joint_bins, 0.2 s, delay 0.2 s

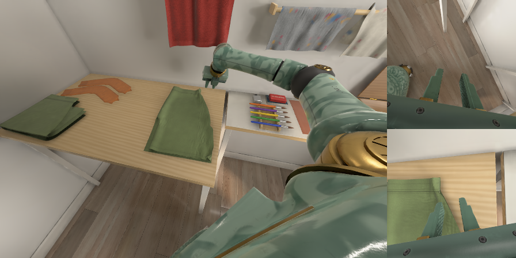R joints 88 62 -76 83 86 -81 83, 643 -473 903, 47 -18 -86, -56 -82 -13, 28. L joints 139 -16 139 97 -131 -51 64, 519 417 931, -2 29 -96, 100 4 -1, 31. Torso joints 238. Base. Head -34 49. Camera 175 -44 1268, 54 -37 -75, -57 -82 0

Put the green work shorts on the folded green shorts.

128 128 128 128 128 128 128 66 128 126 128 128 128 129 129 72 128 128 128 128 128 128
